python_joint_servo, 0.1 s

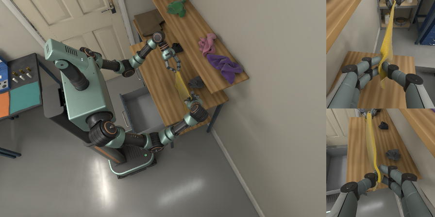R joints 34 10 97 59 -105 30, 580 -121 1137, 20 72 -66, 98 -15 14, 0, tips 0 -7 146, 12 5 147, -12 5 147. L joints 34 8 97 57 -105 30, 581 114 1136, 20 -72 -66, -98 -15 -14, 0, tips 0 10 146, 12 -7 147, -12 -5 147. Torso joints 807. Base. Camera 274 -607 2148, 11 43 -90, 93 -36 -6
right.servo_j([0.589, 0.169, 1.691, 1.022, -1.835, 0.531])
right.gripper.move(0.000)
right.move_thumb(0.000, -0.007, 0.146)
right.move_index(0.012, 0.005, 0.147)
right.move_middle(-0.012, 0.005, 0.147)
left.servo_j([0.592, 0.148, 1.689, 1.001, -1.837, 0.531])
left.gripper.move(0.000)
left.move_thumb(0.000, 0.010, 0.146)
left.move_index(0.012, -0.007, 0.147)
left.move_middle(-0.012, -0.005, 0.147)
torso.move(0.807)
base.move(0.000, 0.000, 0.000)

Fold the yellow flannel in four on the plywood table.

right.servo_j([0.569, 0.176, 1.663, 1.019, -1.808, 0.492])
right.move_thumb(0.000, 0.017, 0.132)
right.move_index(0.012, -0.015, 0.137)
right.move_middle(-0.012, -0.013, 0.137)
left.servo_j([0.566, 0.132, 1.662, 0.975, -1.808, 0.488])
left.move_thumb(0.000, -0.013, 0.133)
left.move_index(0.012, 0.011, 0.138)
left.move_middle(-0.012, 0.012, 0.138)
